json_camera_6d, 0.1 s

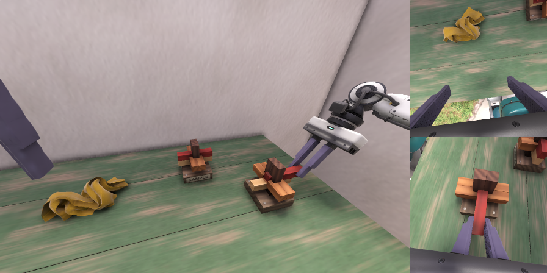R 295 107 438, -48 82 32, -25 -48 84, 23. L -280 46 159, 0 87 49, 97 -13 22, 128. Base. Camera 402, 0 -87 -49
{"right": {"position": [0.295, 0.107, 0.438], "rotation": [-0.841, -0.326, -0.431, -0.247, -0.478, 0.843], "gripper": 0.023}, "left": {"position": [-0.280, 0.046, 0.159], "rotation": [-0.252, -0.478, 0.842, 0.968, -0.125, 0.218], "gripper": 0.128}, "base": [0.000, 0.000, 0.000]}

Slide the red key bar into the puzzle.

{"right": {"position": [0.290, 0.108, 0.438], "rotation": [-0.840, -0.329, -0.432, -0.246, -0.478, 0.843], "gripper": 0.000}, "left": {"position": [-0.280, 0.046, 0.159], "rotation": [-0.252, -0.478, 0.842, 0.968, -0.125, 0.218], "gripper": 0.128}, "base": [0.000, 0.000, 0.000]}
